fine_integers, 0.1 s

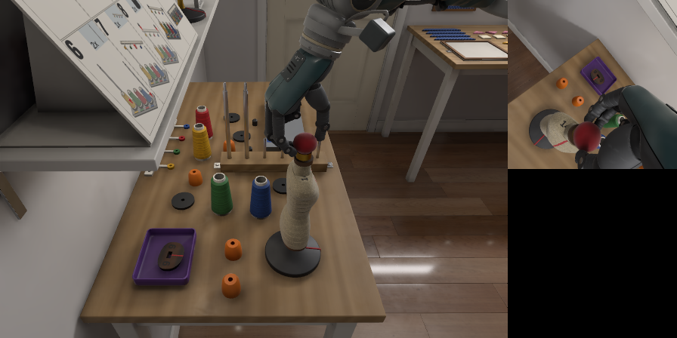R 467 -299 297, -28 -13 -95, 88 37 -31, 33, tips 15 23 124, 24 72 125, 6 70 126, -10 40 66, -22 39 59. Base. Camera 475 139 591, 13 -76 -63, -99 -16 -1
46748,-29872,29724,-16274,-24640,3964,3340,1539,2282,12440,2390,7237,12537,643,7009,12564,-975,4031,6593,-2159,3947,5927,0,0,0

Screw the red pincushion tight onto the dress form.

46682,-29885,29743,-16569,-24391,3921,1906,1539,2782,12340,2290,6937,12537,643,6809,12464,-975,4026,6558,-2138,3948,5902,-16,-13,1
